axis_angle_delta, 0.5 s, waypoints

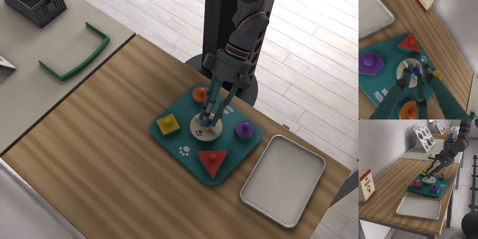R 479 266 86, 67 7 -73, 73 7 68, 29. Camera 894 525 996, -35 -31 -88, -63 78 -2

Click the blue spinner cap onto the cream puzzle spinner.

position: 0.0 0.0 0.2; rotation: -0.12 0.98 -0.15 0.6; gripper: 0.0
